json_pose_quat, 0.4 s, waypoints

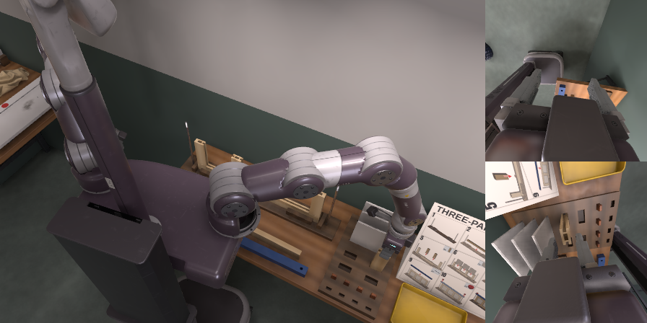R 253 -610 160, 0 1 -100, -99 17 0, 38. L 270 372 204, -1 -1 -100, 99 -17 -1, 94. Base. Camera -400 -393 1276, 58 22 -78, 34 -94 -2
{"right": {"position": [0.253, -0.610, 0.160], "rotation": [0.002, -0.646, 0.764, 0.004], "gripper": 0.038}, "left": {"position": [0.270, 0.372, 0.204], "rotation": [0.000, -0.764, -0.646, 0.005], "gripper": 0.094}, "base": [0.000, 0.000, 0.000]}

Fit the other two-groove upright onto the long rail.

{"right": {"position": [0.252, -0.609, 0.123], "rotation": [0.001, -0.645, 0.764, -0.001]}, "left": {"position": [0.270, 0.373, 0.204], "rotation": [0.000, -0.764, -0.646, 0.006]}}
